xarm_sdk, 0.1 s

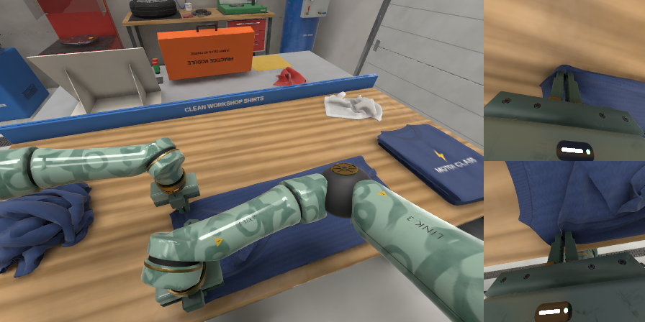R 251 92 836, -2 -1 -100, 30 -95 0, 6. L 454 167 836, 2 -1 -100, 30 -95 1, 6. Base. Head 0 46. Camera 162 0 1334, 70 0 -72, 0 -100 0
right.set_servo_cartesian([251.0, 92.1, 836.1, 179.9, 1.2, 17.7])
right.set_gripper_position(44)
left.set_servo_cartesian([454.3, 167.4, 836.2, 179.4, -0.8, 17.4])
left.set_gripper_position(47)
base.move(0.0, 0.0, 0.0)
head.move(0.0, 45.8)

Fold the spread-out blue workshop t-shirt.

right.set_servo_cartesian([252.5, 89.4, 833.9, 179.8, 1.1, 17.7])
right.set_gripper_position(31)
left.set_servo_cartesian([455.4, 165.3, 833.5, 179.8, -0.8, 17.4])
left.set_gripper_position(33)
base.move(0.1, 0.0, 0.0)
